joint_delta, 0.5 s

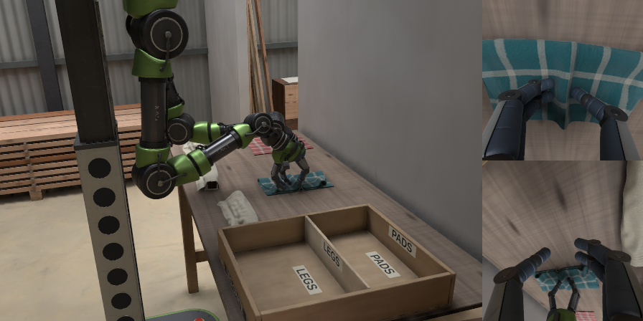R joints -13 -14 126 -17 -65 -146, 457 -150 111, 18 13 -98, -95 29 -14, 36, tips 0 -27 145, 12 26 147, -12 26 147. L joints -19 7 91 -12 -59 -161, 552 74 22, 0 -1 -100, 100 -5 0, 25, tips 0 22 145, 12 -21 146, -12 -20 147. Torso joints 712. Base. Camera -13 -1382 685, 23 91 -35, 97 -26 -4

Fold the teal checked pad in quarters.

R500501500500499500501i500499500m500500500 L500500497500503500486t500493500i500507500m500508500 B500500500
